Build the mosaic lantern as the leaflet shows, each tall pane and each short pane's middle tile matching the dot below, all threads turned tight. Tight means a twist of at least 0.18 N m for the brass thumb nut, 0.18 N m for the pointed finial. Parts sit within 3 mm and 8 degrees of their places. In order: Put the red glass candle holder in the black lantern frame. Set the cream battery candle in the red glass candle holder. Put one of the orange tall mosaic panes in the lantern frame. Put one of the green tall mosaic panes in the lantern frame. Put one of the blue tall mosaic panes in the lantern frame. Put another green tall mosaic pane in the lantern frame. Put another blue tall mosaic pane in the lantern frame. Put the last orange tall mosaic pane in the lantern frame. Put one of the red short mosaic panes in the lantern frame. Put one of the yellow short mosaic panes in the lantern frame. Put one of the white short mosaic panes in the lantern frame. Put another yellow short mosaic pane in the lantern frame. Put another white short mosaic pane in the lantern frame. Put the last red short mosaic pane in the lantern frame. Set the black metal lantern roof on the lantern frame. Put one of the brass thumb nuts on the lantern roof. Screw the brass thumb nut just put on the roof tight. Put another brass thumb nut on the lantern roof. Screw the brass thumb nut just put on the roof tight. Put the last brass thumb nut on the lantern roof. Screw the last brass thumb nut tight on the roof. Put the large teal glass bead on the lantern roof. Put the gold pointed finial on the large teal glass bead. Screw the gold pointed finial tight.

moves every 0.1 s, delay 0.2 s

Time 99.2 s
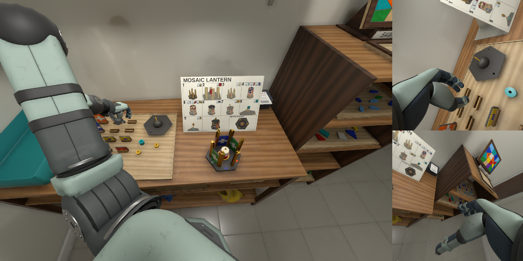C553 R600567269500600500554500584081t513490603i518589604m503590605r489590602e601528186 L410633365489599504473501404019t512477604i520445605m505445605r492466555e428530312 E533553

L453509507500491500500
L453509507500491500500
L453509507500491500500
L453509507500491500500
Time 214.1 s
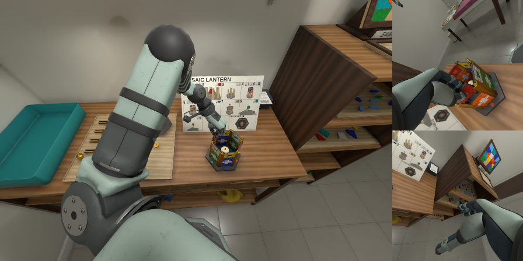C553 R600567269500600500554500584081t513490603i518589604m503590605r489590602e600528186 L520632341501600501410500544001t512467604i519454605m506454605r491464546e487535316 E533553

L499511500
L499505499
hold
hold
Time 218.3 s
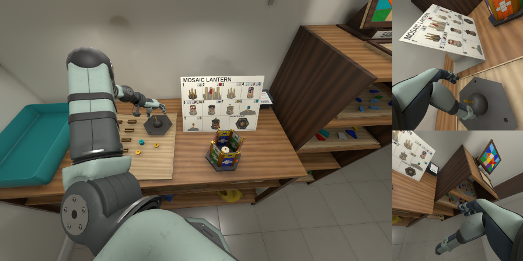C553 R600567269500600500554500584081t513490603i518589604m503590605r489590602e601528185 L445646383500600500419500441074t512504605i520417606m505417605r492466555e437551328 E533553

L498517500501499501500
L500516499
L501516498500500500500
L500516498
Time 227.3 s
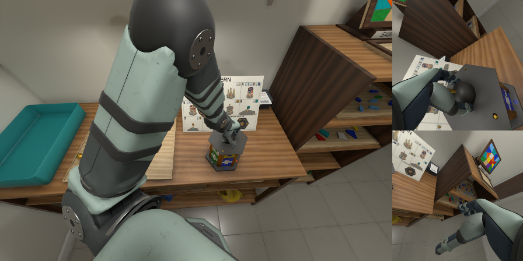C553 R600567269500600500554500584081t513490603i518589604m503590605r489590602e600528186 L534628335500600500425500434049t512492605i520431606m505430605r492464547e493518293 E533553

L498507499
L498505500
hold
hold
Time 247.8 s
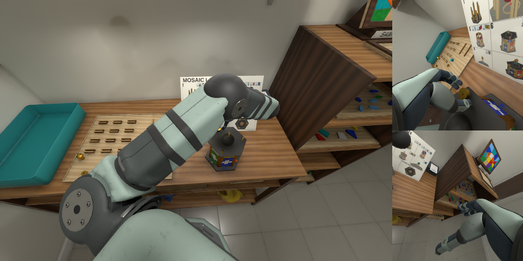C553 R599567269500600500554500584081t513490603i518589604m503590605r489590602e600528186 L523630350501600498599499489035t513485605i520437605m506438605r492466555e512549304 E533553

hold
L499500499500493500500t500496500i500503501m500503501
L500501499501488501500t500492500i500506501m500506501e509515495
L500502499501492501500t500494500i500506500m500506500
Lt500495500i500506500m500506500
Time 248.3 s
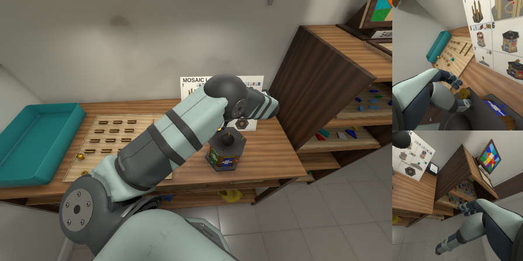C553 R600567269500600500554500584081t513490603i518589604m503590605r489590602e600528186 L524630350501600499600499497031t513483605i520439606m506439605r492466555e514552303 E533553

L498500499500501500500t500498499i500503499m500501499
L497500499500503500500t500493498i500504499m500502499r500500499
L497500499500503500500t501489497i499505498m499504498r500500497
L498499499500505500500t501488497
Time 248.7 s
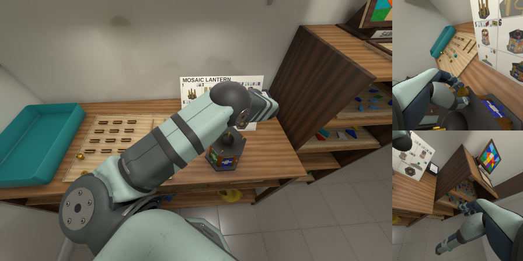C553 R599567269500600500554500584081t513490603i518589604m503590605r489590602e600527186 L524631349500600499600500500022t513479605i520445605m506444605r492466555e514552303 E533553

L498499500500515500500t501487496i499505498m500504498r500500498
L497499500500527500500t501487496i499506498r500500498
L497499500500539499500t500487496i499507498m500505498r500500498
L498499500500548499500t500485496r500500498
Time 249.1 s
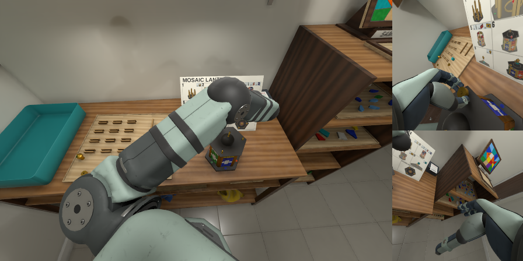C553 R599567269500600500554500584081t513490603i518589604m503590605r489590602e600527186 L524631349499600499598501482019t513477604i520445605m505446604r492466552e511546303 E533553

L499499500500552499500t500484495i499508498m500505498r500500498
L500499500500553500500r500500498
L500499500500552500500r500499498
L499499499500552499500
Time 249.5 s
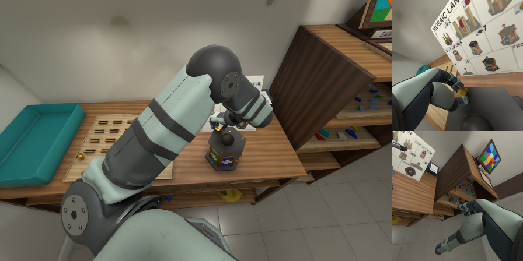C553 R599567269500600500554500584081t513490603i518589604m503590605r489590602e600527186 L524631350499600499561500421018t513477604i519446605m505446604r492466550e502532301 E533553

L499499499500552499500
L499499498500552499500
L499499498500550499500t501485496m500507498r500499499
L499499498500548500500
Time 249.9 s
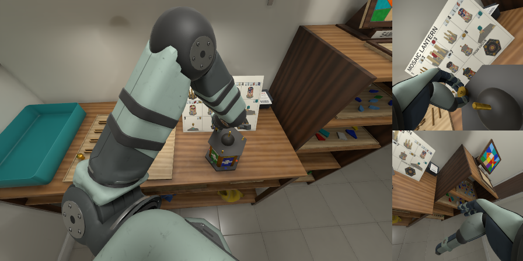C553 R600567269500600500554500584081t513490603i518589604m503590605r489590602e600528186 L524631349499600500485500401018t513476604i519445605m505445604r492465548e487523305 E533553

L499499497500548500500
L500499497499550500500
L500499497499551500500
L499499497500552499500
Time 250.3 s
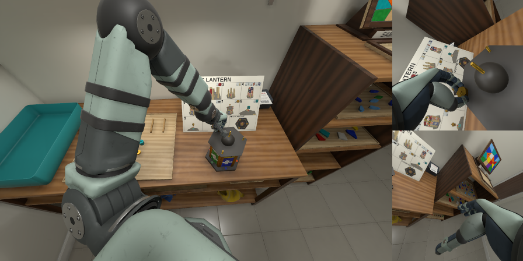C553 R600567269500600500554500584081t513490603i518589604m503590605r489590602e601528185 L524631349499600501422500437018t512476604i519445605m505445605r492464547e468525315 E533553

L499499497500553499500
L499499497500553500500
L499499497500552500500
L499499498500552500500
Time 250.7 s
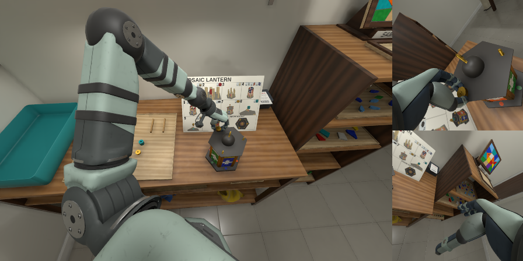C553 R600567269500600500554500584081t513490603i518589604m503590605r489590602e601528185 L524631348500600501401500512018t511476604i519445605m505445605r492464547e464533322 E533553

L498499498500552500500
L498499498500552501500
L498499498500552501500
L498499498500551501500t504485496r499499500
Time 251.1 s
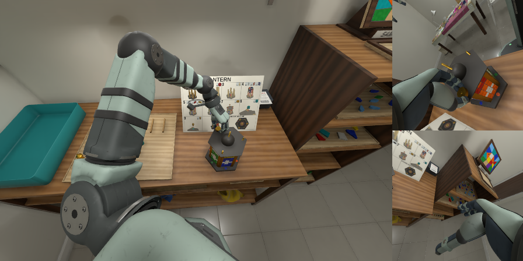C553 R599567269500600500554500584081t513490603i518589604m503590605r489590602e600528185 L524631349501600501440500580018t511476604i519446605m505445605r492464547e474545327 E533553

L498499498500551501500
L497500498500551500500
L497500498500552500500e532518490
L498500499500552501500
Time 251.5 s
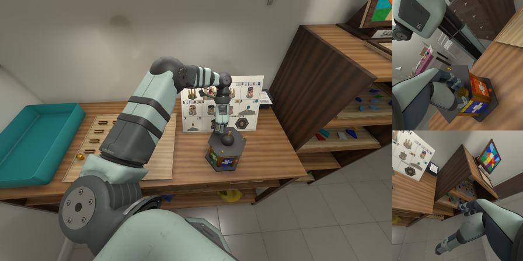C553 R599567269500600500554500584081t513490603i518589604m503590605r489590602e600528185 L523631349501600500516500599018t512477604i519446605m505446605r491464547e486557327 E533553

L498499499500545501500t503483494i500506498
L498499499501536501500
L498500500501523500500
hold
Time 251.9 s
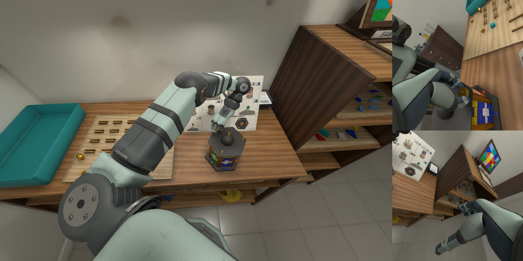C553 R599567269500600500554500584081t513490603i518589604m503590605r489590602e600528185 L523631349501600499578500563018t514478604i520446605m505447604r491464547e498561322 E533553

Lt501484495i499507498e502499498
hold
L497499499
hold
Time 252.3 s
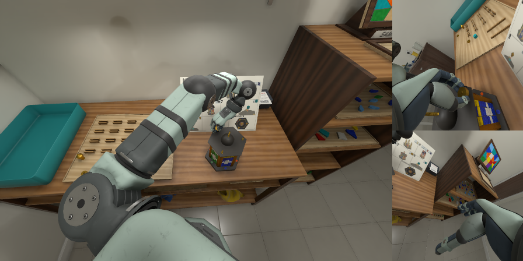C553 R599567269500600500554500584081t513490603i518589604m503590605r489590602e600527186 L524631349501600499586500551018t513477604i520446605m505447604r491464547e499560320 E533553

Lt501485496m499505498
Lt500493498i499503499m500502499
L497498499t501500500i500499500m501500500
L498497499t501500500m501499500
L498497499t501500500i500499500m500499500
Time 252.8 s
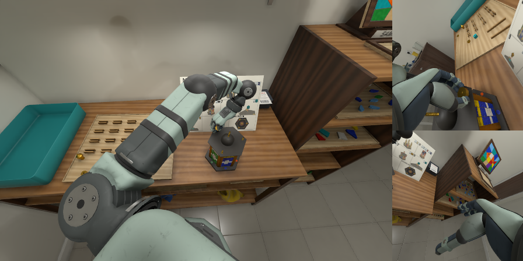C553 R599567269500600500554500584081t513490603i518589604m503590605r489590602e600527185 L523631349501600499586500551020t513479604i520446605m505447604r491464547e499560320 E533553

L498496499500490500500i500499500m500499500
L498495499500478500500t500501500i500497500m500498500
L498495499500465500500t500504499i500494500m500494500r500501501
L498496498500455500500i500494500m500493500r500501504
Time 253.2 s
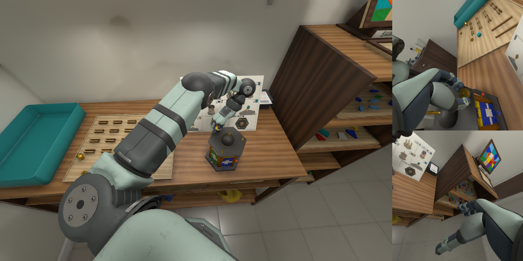C553 R599567269500600500554500584081t513490603i518589604m503590605r489590602e600528185 L523629349500600499576500565023t514480604i520444605m506445605r491464547e497558322 E533553

L498496498501450500500t499503500i500495500
L499497498500450500500r500501505
L499498499500450500500r501501504
L499499499500450500500r501501504
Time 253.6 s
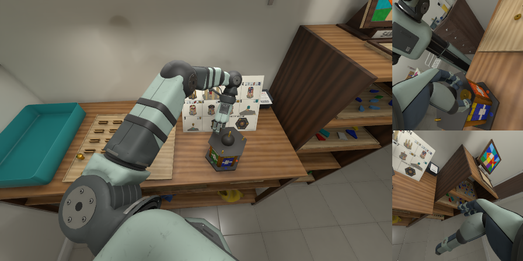C553 R600567269500600500554500584081t513490603i518589604m503590605r489590602e600528185 L523628348500600500513500599034t513484604i520438605m506438605r491465551e484553327 E533553

L500499498500450499500
L500499498501450499500
L500499499501450500500
L500499499500450500500
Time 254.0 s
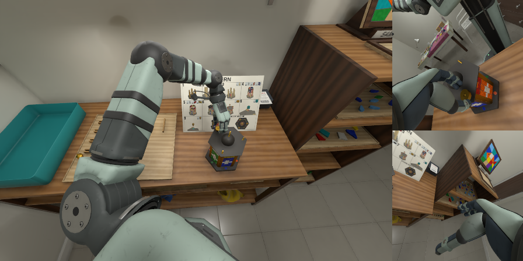C553 R600567269500600500554500584081t513490603i518589604m503590605r489590602e600528185 L524628348500600500440500580034t513485604i520437605m506438605r492466555e471542326 E533553

L501499499500450499500
L501499499501450500500
L500499499501450500500
L500499499501450500500
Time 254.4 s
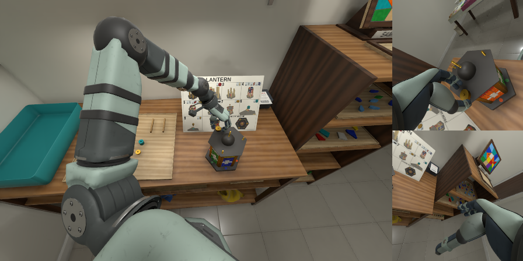C553 R600567269500600500554500584081t513490603i518589604m503590605r489590602e601528185 L524628348500600500401500515034t513485604i520437605m506438605r492466555e462531321 E533553

L501499500500450500500e510485487
L501499501500449500500
L500499501501451500500
L501499501501451500500
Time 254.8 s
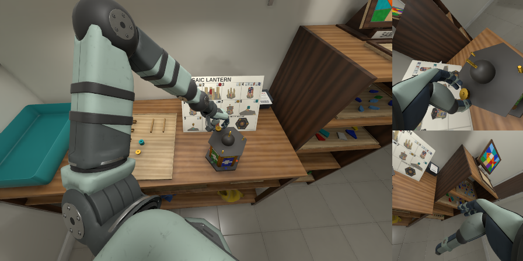C553 R600567269500600500554500584081t513490603i518589604m503590605r489590602e601528186 L524628349499600500419499441034t513485604i520437605m506438605r492466555e466524315 E533553

L501500500501452500500
L500500501500450500500
L500500501500449500500
L500500501500449500500
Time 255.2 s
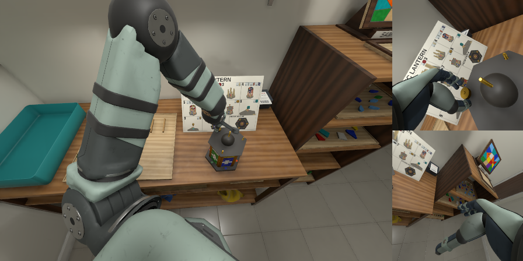C553 R600567269500600500554500584081t513490603i518589604m503590605r489590602e600528186 L524628349500600500482500402034t513485604i520437605m506438605r492466555e486522305 E533553

L499500500500448500500
L498500500500449501500
L498501500500449501500
L498503499500449500500
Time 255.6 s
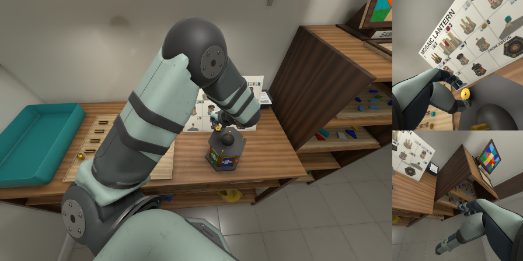C553 R600567269500600500554500584081t513490603i518589604m503590605r489590602e600528186 L524628350499600500556500417034t513485604i520437605m506438605r492466555e501531301 E533553

L498504499500455500500
L498505499500464500500
L499504499500477500500
L499501499500491500500
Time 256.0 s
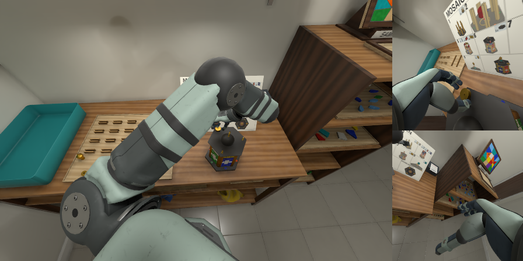C553 R599567269500600500554500584081t513490603i518589604m503590605r489590602e600528186 L524630350500600500596500472034t513485604i520437605m506438605r492466555e510545303 E533553

hold
hold
hold
L498500500
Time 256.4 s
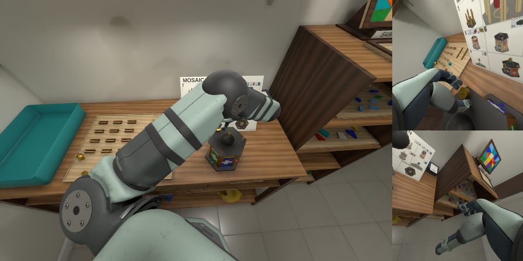C553 R599567269500600500554500584081t513490603i518589604m503590605r489590602e600528186 L524630350500600500598500480034t513485604i520437605m506438605r492466555e512547303 E533553

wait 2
L498500499
L498501499t500496500i500503500m500503500
L498502500t500493500i500506500m500506500
L498502500500501500500t500490500i500509500m500509500
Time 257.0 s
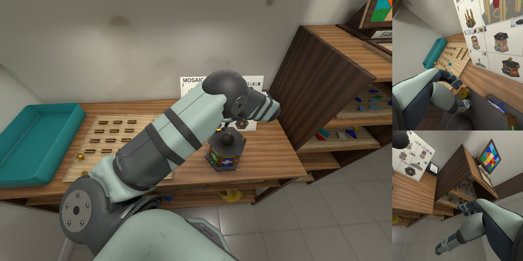C553 R599567269500600500554500584081t513490603i518589604m503590605r489590602e600528186 L524630350500600499598500479034t513484604i520437605m506438605r492466555e511547303 E533553

L498501500500502500500t500496500i500504500m500504500
L498500499500502500500t500502500i500504500m500504500
L498500499500502500500t500497499i499500500m500501500
L498500500500503500500t501489497i499503499m499504498r500500498
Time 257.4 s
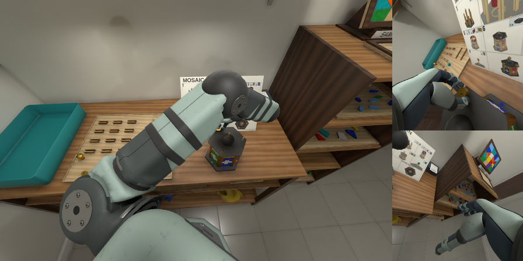C553 R599567269500600500554500584081t513490603i518589604m503590605r489590602e600528186 L524631350500600499597500477022t512479605i520445605m506445605r492466555e511547304 E533553

L499500500500505500500t502483495i499506498m499506497
L499500499500515500500t502483495i499507498m499507497r500500497
L499499500500527500500
L498499500500539499500t500488497m500505498r500500498
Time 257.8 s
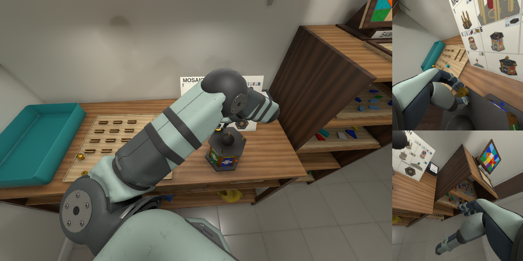C553 R599567269500600500554500584081t513490603i518589604m503590605r489590602e600528186 L524631350499600499595501470018t513477604i519446605m505446604r492466554e510545303 E533553

L499499500500548499500t500490498i500505499m501504499r500500498
L499499500500552500500r500500498
L499500499500553500500t500487496i500506498m500505498r500500498
L500500499500552499500t500485496i499507498m500506498r500500498
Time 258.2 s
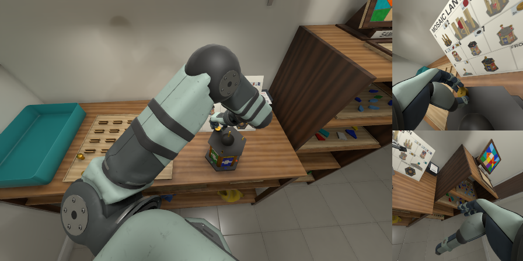C553 R599567269500600500554500584081t513490603i518589604m503590605r489590602e600528186 L524631350499600500559500419019t513477604i520445605m505446604r492466551e502532302 E533553

L500500498500551499500r500500498
L499499498500550499500i499508498m500507498r500499498
L499499498499549500500t500490497i499506498m500505498
L499500498499547500500t501489497i499507498m500507497
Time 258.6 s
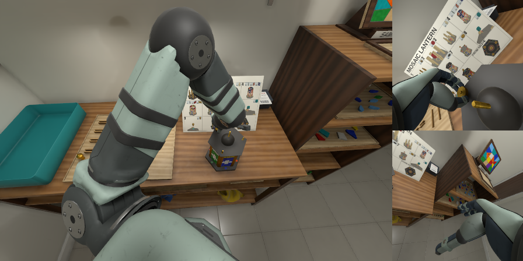C553 R600567269500600500554500584081t513490603i518589604m503590605r489590602e600528186 L524631349499600500483500401018t512476604i520445605m505445605r492466548e487524306 E533553

L499500497500548500500t501487497i499508498m500508497r499499499
L499499497500550499500t501486496
L499499497499551499500
L499500497499552500500t503486496
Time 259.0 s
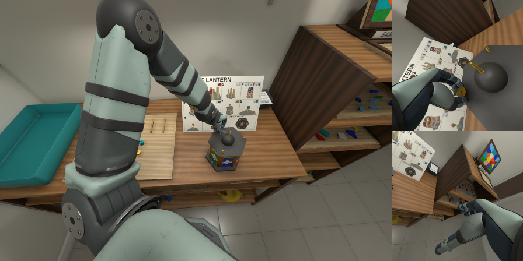C553 R600567269500600500554500584081t513490603i518589604m503590605r489590602e601528185 L524631349499600501422500438018t511476604i520445605m505445605r491464547e467525315 E533553

L499500497500553500500
L499499497500552500500
L499499497499553500500
L498500497499553501500
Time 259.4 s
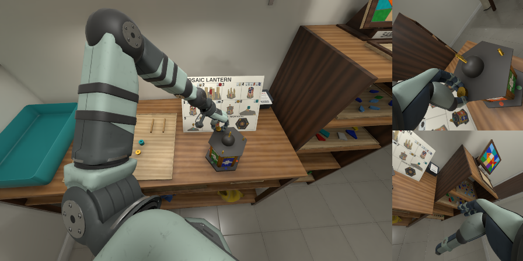C553 R600567269500600500554500584081t513490603i518589604m503590605r489590602e601528185 L524631348501600501401501512018t511476604i520446605m505445605r491464547e464533322 E533553

L498500498500553501500
L498500498500552501500
L497500497500553501500
L497500498500553501500
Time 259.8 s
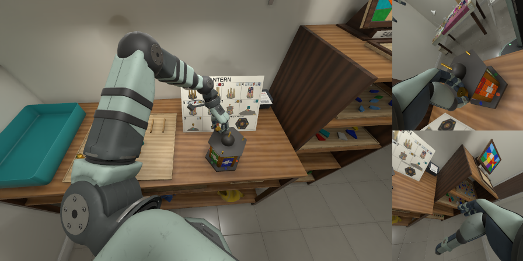C553 R599567269500600500554500584081t513490603i518589604m503590605r489590602e600528185 L524631348501600501440500580018t512477604i520446605m505446605r491464547e474545327 E533553

L497500498500552501500
L497500498500552501500e532524494
L498500498500552501500
L498500499500551501500t503484495i498506498
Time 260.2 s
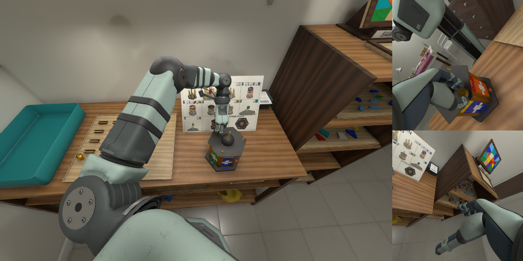C553 R599567269500600500554500584081t513490603i518589604m503590605r489590602e600528185 L523631349502600500517500599018t512477604i520447605m505446605r491464547e486556326 E533553

L498500499501552501500
L498500499501546501500e530505481
L499500500501538501500e529500478
L499499500501525501500
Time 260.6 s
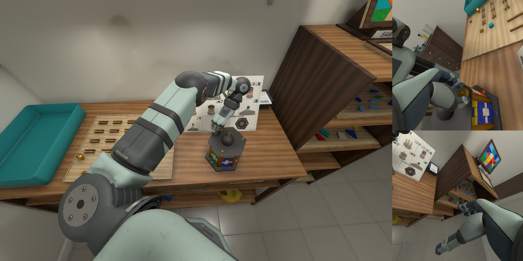C553 R599567269500600500554500584081t513490603i518589604m503590605r489590602e600528185 L524631349501600499581500558018t513478605i519447605m505447604r491464547e500560320 E533553

Lt500486496i500506498m500504498
L498500500500502500500t499489497i500505499m500503499
hold
Lt500490498
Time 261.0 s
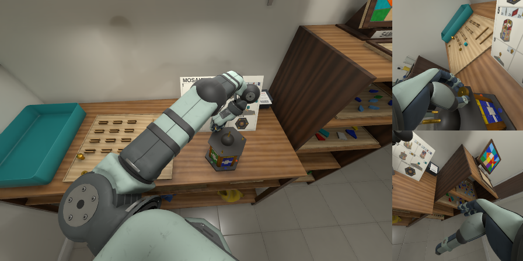C553 R599567269500600500554500584081t513490603i518589604m503590605r489590602e600528186 L524631349500600499595500531018t514477604i520446605m505446605r491464547e505560316 E533553

L498499499t500495499i499502499m500502499
Lt501500500i500500499m500500499
L498498500i500499500m500499500
L498497500t500501500
L498496499500492500500i500499500m500499500
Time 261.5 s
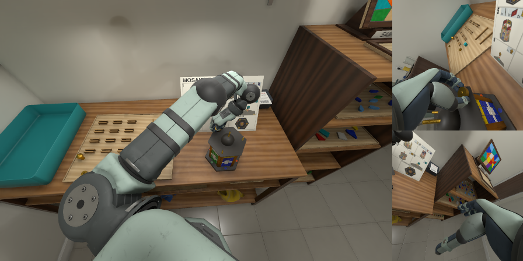C553 R599567269500600500554500584081t513490603i518589604m503590605r489590602e600528185 L524631349500600499595500531021t513479605i520445605m505445605r491464547e505560316 E533553

L497496498500479500500t500501500i500498500m500499500
L497495498500466500500t500505500i500495500m500494500r500500501
L497495499500455500500t500506500i500494500m500494500r500501504
L497496498500450500500t500504500m500495500
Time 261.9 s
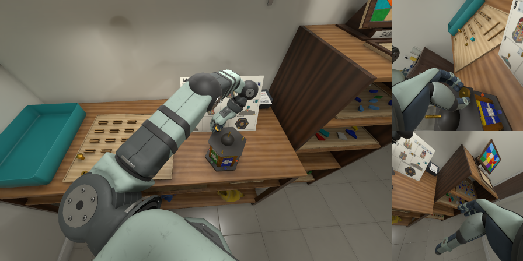C553 R599567269500600500554500584081t513490603i518589604m503590605r489590602e600528186 L524629349500600499581500558026t513481605i520442605m505442605r491464547e499557320 E533553

L498497498500449500500t500501500r500501505
L499498499501448500500r500501504
L498499499501448500500r501501504
L499499498500450499500
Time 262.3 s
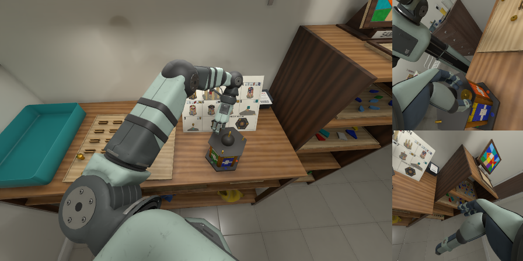C553 R600567269500600500554500584081t513490603i518589604m503590605r489590602e600528185 L523628348500600500516500599034t513484605i520438605m505438605r491466553e485552326 E533553

L500499498500450499500
L500499499500449500500r500500501
L500499499500449500500
L500499498500449499500e466480493
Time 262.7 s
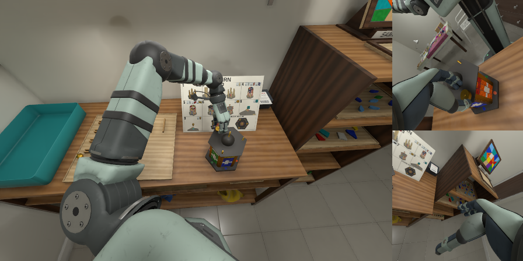C553 R600567269500600500554500584081t513490603i518589604m503590605r489590602e601528185 L524628348500600500441500581034t513484605i520438605m505437605r492466555e470542327 E533553

L500499498501449500500
L501499499501449500500
L501499500501449500500
L501499500500449500500
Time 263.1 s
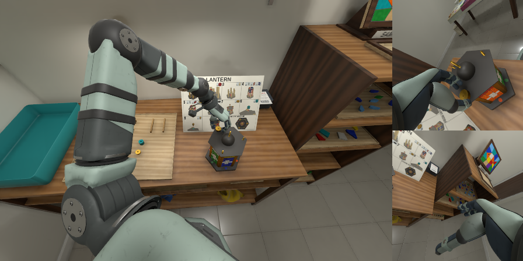C553 R600567269500600500554500584081t513490603i518589604m503590605r489590602e601528186 L524628348500600500401500515034t513484605i520438605m505437605r492466556e458533322 E533553

L501499500500449500500e509486489
L500500500501450500500
L500500501501452500500e536488486
L500499501501453500500e544492485
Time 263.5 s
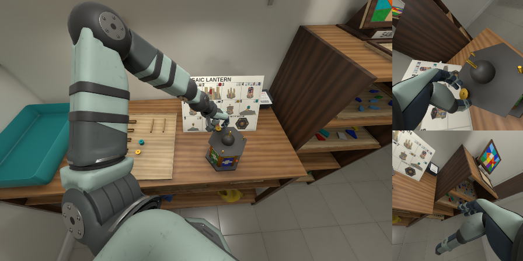C553 R600567269500600500554500584081t513490603i518589604m503590605r489590602e601528186 L524628348499600500419499441034t513484605i520438605m505437605r492466556e461526317 E533553

L500499501501453500500
L500500501500452500500
L501500501500450500500
L500500501500449501500
